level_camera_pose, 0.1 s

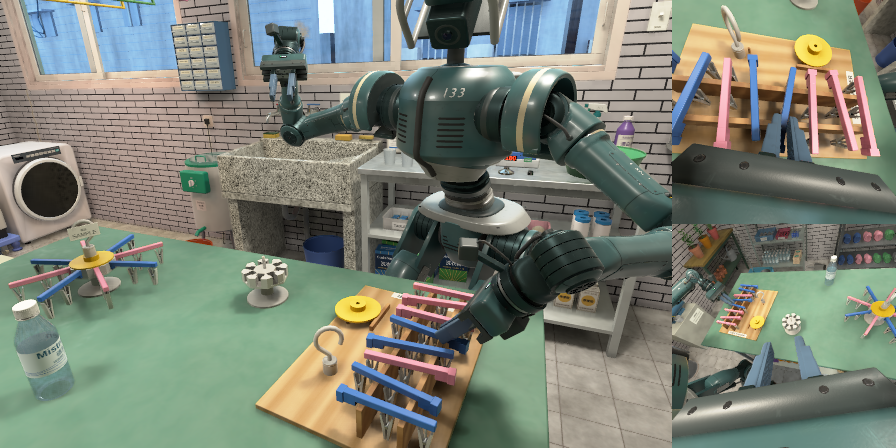R -133 71 1022, -4 61 -79, -100 0 5, 30. L 154 389 519, -53 75 39, 60 0 80, 9. Base. Camera 462, -1 37 93, 100 4 0
R467518506496561421400500505030 L539597380447575539560500580009 B500500500

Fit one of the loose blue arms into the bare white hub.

L539595380447575539560500580000
